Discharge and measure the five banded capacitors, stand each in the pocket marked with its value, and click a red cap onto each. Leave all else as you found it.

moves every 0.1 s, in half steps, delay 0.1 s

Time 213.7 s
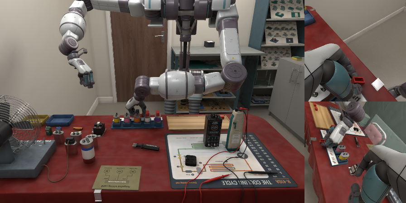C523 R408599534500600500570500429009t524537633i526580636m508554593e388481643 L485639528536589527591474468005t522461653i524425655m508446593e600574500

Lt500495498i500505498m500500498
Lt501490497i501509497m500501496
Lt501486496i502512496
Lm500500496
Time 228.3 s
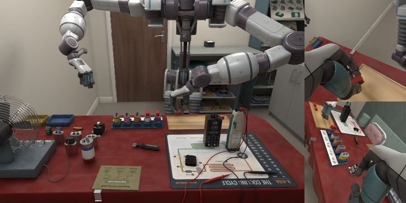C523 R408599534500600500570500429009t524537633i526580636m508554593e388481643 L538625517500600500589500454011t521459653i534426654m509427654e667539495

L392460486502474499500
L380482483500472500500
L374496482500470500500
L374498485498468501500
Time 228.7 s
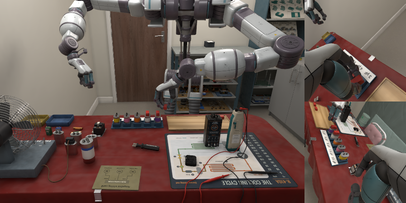C523 R408599534500600500570500429009t524537633i526580636m508554593e388481643 L516617514501600500595499470011t521459653i534426654m509427654e653542489

L375500483498468501500e394552492
L379502485497470502500e396546498
L391502484497474502500
L410506490498478501500
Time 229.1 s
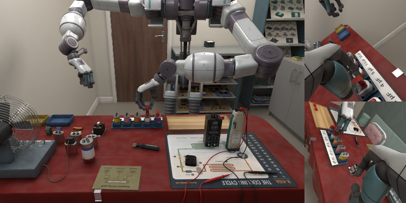C523 R408599534500600500570500429009t524537633i526580636m508554593e388481643 L492617510501600501600499491011t521459653i534426654m509427654e631552486

L440516493498484501500
L466524495
L489520498497496502500
L499508498
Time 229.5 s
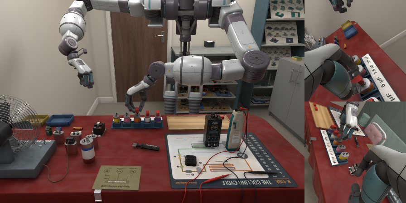C523 R408600534500600500570500429009t524537633i526580636m508554593e388481643 L480620509501600501600499501011t521459653i534426654m509427654e618558488

hold
hold
hold
hold
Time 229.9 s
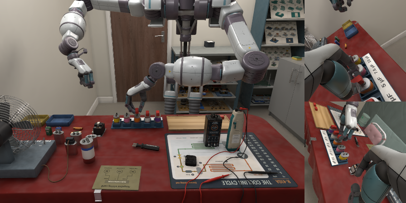C523 R408599534500600500570500429009t524537633i526580636m508554593e388481643 L481621509500600500600500501011t521459653i534426654m509427654e619559489

L501502502498508501500
L501504502498514501500
L501504502498518501500
L500504503498516501500
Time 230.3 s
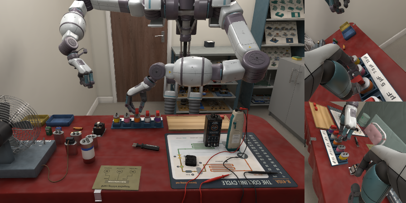C523 R408599534500600500570500429009t524537633i526580636m508554593e388481643 L481621509499600499600501495011t521459653i534426654m509427654e619558488

hold
L498502501
Lt505467486i497516494m499517491
hold
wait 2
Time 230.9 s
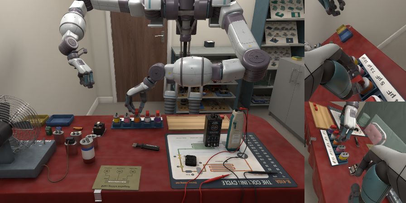C523 R408599534500600500570500429009t524537633i526580636m508554593e388481643 L480622509499600498599501490011t521458653i534426654m509427654e618557487

L501502502
L501504502
L501508502
L500510500
L500510500
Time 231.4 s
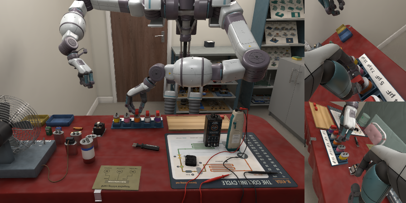C523 R408599534500600500570500429009t524537633i526580636m508554593e388481643 L481622509499600498599501490011t521458653i534426654m510427654e618557487

L500506500
L500504500
hold
hold
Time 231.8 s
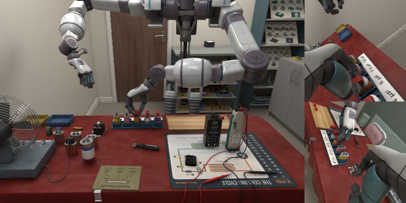C523 R408599534500600500570500429009t524537633i526580636m508554593e388481643 L481624509499600498599501490011t521458653i534426654m510427654e618558488

hold
L500506500
L500512500
L500516500
L500516500
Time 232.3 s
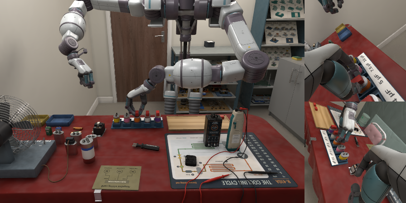C523 R408599534500600500570500429009t524537633i526580636m508554593e388481643 L480625509499600498599501490011t521459653i534426654m510428654e618558488

L500522500
L502526499
L503526500m498516493
L503526500
